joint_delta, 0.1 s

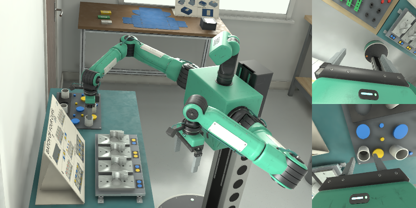R joints 102 64 -107 105 -86 83 -120, 554 -379 66, -1 0 -100, -33 -94 0, 58. L joints 128 65 -95 106 -66 113 -135, 474 380 337, 0 0 -100, 0 -100 0, 110. Torso joints 589. Camera 1173 1302 1228, -44 -74 -51, -89 45 12

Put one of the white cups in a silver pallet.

R496498499496498496498500
